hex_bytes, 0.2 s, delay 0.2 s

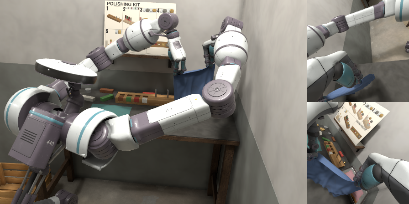R 311 460 1479, 4 100 8, -43 -5 90, 0, tips 20 50 153, 30 61 154, 6 62 155. L 132 480 1397, 9 95 30, -44 -23 87, 0, tips 19 -53 153, 33 -61 155, 6 -62 153. Base. Camera 1582, 1 43 91, 100 -3 0

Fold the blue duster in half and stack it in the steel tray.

75A7D68387D77A38C2FFF80080080080080080080080080076486287A74D76889BFFF800800800800800800800800800800800800
